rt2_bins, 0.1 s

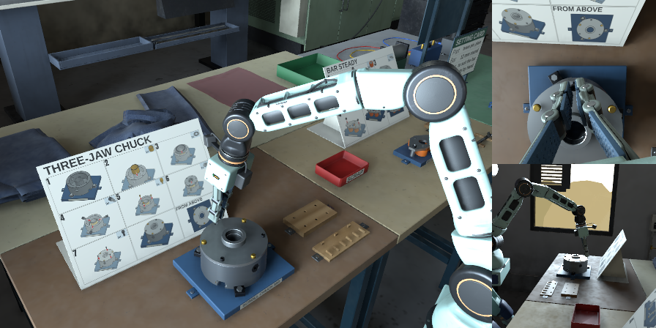R 599 91 137, 24 1 -97, 4 -100 0, 8. Camera 69 690 805, 50 -67 -55, -79 -61 3

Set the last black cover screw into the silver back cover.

0 128 128 128 128 128 128 255
